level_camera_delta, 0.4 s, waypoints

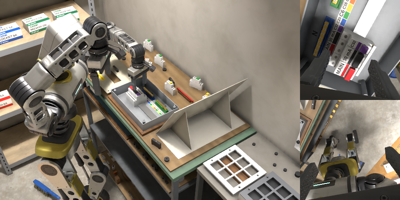R -185 748 969, 0 100 0, -19 0 -98, 110. L -85 1143 1444, 0 100 0, -70 0 -72, 63. Base. Camera 1281, -2 66 76, 100 3 0

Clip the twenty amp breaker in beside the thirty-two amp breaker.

R500500500 L498480576500417500501 B500500500
